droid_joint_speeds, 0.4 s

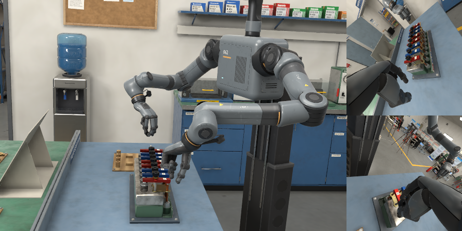R joints 6 53 -17 119 87 -86 -68, 410 -215 217, 1 0 -100, -25 97 0, 17, tips 17 30 123, 25 63 125, 6 63 125, -14 42 57. L joints 15 65 -24 103 90 -58 -60, 539 299 216, 17 4 -98, -25 97 0, 13, tips 16 -26 123, 25 -67 125, 6 -43 74, -13 -40 67. Torso joints 890. Base. Camera 1129 1417 719, -44 -87 -23, -89 45 5

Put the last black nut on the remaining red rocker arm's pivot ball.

[0.32, -0.19, -0.33, -0.14, -0.05, -0.13, -0.14, 0.97, 0.000, 0.000, 0.000, 0.000, 0.000, 0.000, 0.000, 0.000, 0.000, 0.000, 0.000, 0.000, 0.00, 0.00, 0.00, 0.01, -0.01, 0.00, 0.01, 0.87, 0.000, 0.000, 0.000, 0.000, 0.000, 0.000, 0.000, 0.000, 0.000, 0.000, 0.000, 0.000, 0.000, 0.000, 0.000, 0.000]
